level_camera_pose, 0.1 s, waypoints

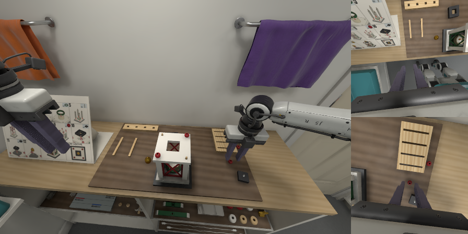R 246 471 294, 0 100 0, 100 0 -8, 34. L -323 280 204, 0 100 0, 100 0 -2, 28. Base. Head 4 40. Camera 1376, 0 64 77, 100 0 0
R562618324500600500600500492034 L419570301500600500600500498028 B500500500 E500500

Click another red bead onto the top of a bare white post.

R562619324500600500600500493034
